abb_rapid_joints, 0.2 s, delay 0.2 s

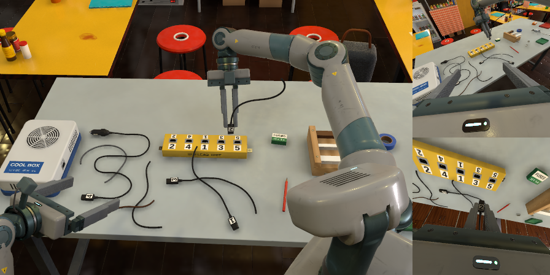R joints 109 50 -122 60 -41 103 54, 592 -434 936, -41 45 -79, -73 -68 -1, 19. L joints 59 31 -23 107 -83 85 -18, 608 76 1074, 12 -87 -48, -99 -15 2, 128. Torso joints 594. Camera -10 384 1836, 47 -55 -69, -77 -63 -3
T_ROB_R: MoveAbsJ [108.6,50.0,-122.2,60.3,-40.9,103.3,53.6], vmax, fine, tool0;
T_ROB_R: g_MoveTo 19.0;
T_ROB_L: MoveAbsJ [59.5,30.9,-23.4,106.9,-82.8,85.2,-18.1], vmax, fine, tool0;
T_ROB_L: g_MoveTo 128.0;
Set_torso [594.0];

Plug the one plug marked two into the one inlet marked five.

T_ROB_R: MoveAbsJ [100.5,49.6,-121.4,46.7,-36.4,107.6,49.1], vmax, fine, tool0;
T_ROB_R: g_MoveTo 0.5;
